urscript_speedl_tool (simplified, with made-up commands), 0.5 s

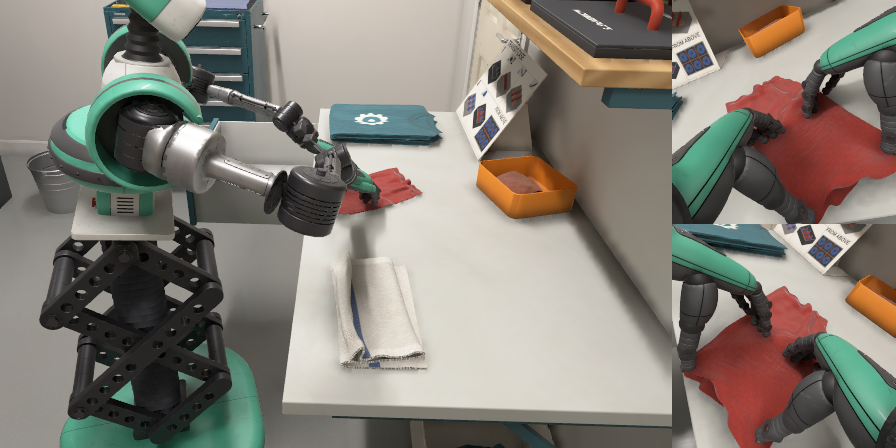R 46 704 1284, -15 96 25, 76 -5 65, 94, tips 16 -11 123, 21 99 126, 4 97 125, -13 110 119, -28 97 106. L 15 704 1368, 11 96 -26, -98 6 -18, 96, tips 17 16 121, 21 -98 126, 4 -99 126, -12 -98 122, -27 -97 106. Base. Camera 1520, 1 51 86, 100 -2 0

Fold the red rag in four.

right: speedl(in_tool([-0.003, 0.005, 0.000, 0.02, -0.01, 0.00]), a=5)
right: rq_move(37)
right: set_thumb([0.001, 0.040, 0.010])
right: set_index([-0.001, -0.020, 0.003])
right: set_middle([0.001, -0.011, 0.001])
right: set_ring([0.000, -0.030, 0.005])
right: set_little([0.000, -0.010, 0.004])
left: speedl(in_tool([-0.003, -0.005, -0.002, -0.02, 0.01, -0.01]), a=5)
left: rq_move(2)
left: set_thumb([0.001, -0.031, 0.013])
left: set_index([0.000, -0.003, 0.000])
left: set_middle([0.000, 0.000, 0.000])
left: set_ring([0.000, -0.002, 0.000])
left: set_little([0.000, 0.000, 0.000])
set_base([0.000, 0.000, 0.000])
